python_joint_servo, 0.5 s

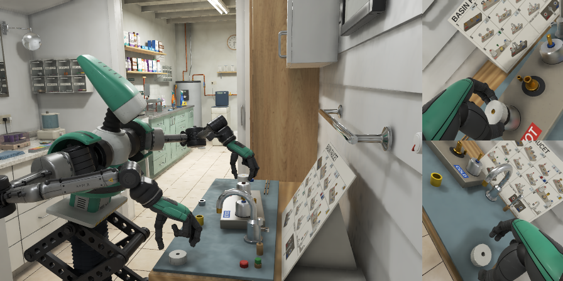R joints 121 104 -98 124 94 -61 -5, 450 -366 62, 1 0 -100, 90 43 0, 65, tips 15 7 124, 24 87 126, 7 87 126, -10 41 66, -21 39 59. L joints 97 44 -68 111 60 -83 48, 572 99 112, 3 3 -100, -97 25 -2, 39, tips 15 -18 124, 23 -72 125, 6 -72 125, -10 -43 56, -22 -42 51. Torso joints 143. Base. Camera 713 -1161 470, -20 96 -17, 98 20 -2
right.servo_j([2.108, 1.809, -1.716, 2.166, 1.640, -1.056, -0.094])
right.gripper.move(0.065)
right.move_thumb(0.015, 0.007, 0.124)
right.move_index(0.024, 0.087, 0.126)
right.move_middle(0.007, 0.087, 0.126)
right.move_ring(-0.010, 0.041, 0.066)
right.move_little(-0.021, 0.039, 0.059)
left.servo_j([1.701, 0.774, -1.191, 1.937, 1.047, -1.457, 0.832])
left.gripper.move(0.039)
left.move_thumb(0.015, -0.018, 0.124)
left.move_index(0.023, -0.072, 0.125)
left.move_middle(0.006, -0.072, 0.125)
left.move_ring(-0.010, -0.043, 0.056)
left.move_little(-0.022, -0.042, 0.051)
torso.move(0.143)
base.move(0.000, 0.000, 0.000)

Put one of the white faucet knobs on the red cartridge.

left.servo_j([1.689, 0.780, -1.195, 1.943, 1.037, -1.448, 0.835])
left.gripper.move(0.024)
left.move_thumb(0.016, -0.030, 0.122)
left.move_index(0.023, -0.067, 0.124)
left.move_middle(0.006, -0.066, 0.123)
